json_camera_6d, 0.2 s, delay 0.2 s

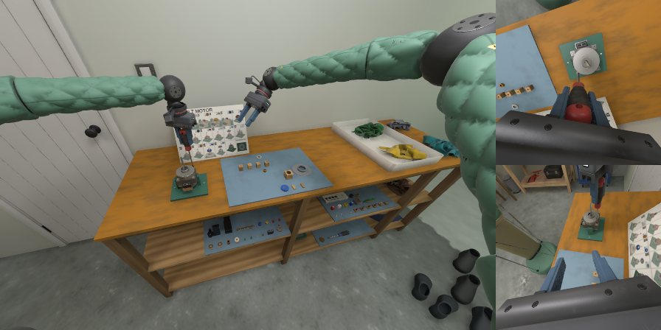R -16 -189 710, -58 81 12, -58 -51 63, 50. L -264 -103 707, 0 77 63, -97 -15 19, 33. Camera 1461, 0 -78 -63
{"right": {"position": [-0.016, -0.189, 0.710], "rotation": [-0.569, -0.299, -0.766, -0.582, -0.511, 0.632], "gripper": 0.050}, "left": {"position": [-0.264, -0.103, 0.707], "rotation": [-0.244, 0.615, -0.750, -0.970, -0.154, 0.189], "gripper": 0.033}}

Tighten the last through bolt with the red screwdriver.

{"right": {"position": [-0.016, -0.189, 0.710], "rotation": [-0.570, -0.299, -0.765, -0.580, -0.513, 0.633], "gripper": 0.050}, "left": {"position": [-0.264, -0.102, 0.709], "rotation": [-0.471, 0.559, -0.683, -0.882, -0.297, 0.365], "gripper": 0.018}}
